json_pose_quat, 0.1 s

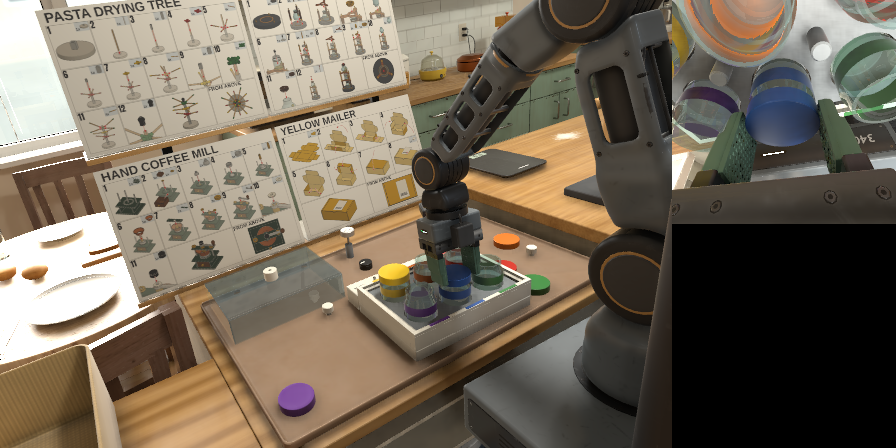R 358 54 110, -17 2 -99, -8 -100 0, 55. Base. Camera -220 528 552, 83 -38 -41, -46 -88 -13
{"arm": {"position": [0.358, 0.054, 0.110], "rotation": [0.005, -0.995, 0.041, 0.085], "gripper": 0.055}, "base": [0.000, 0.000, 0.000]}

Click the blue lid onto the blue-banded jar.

{"arm": {"position": [0.358, 0.054, 0.107], "gripper": 0.046}}
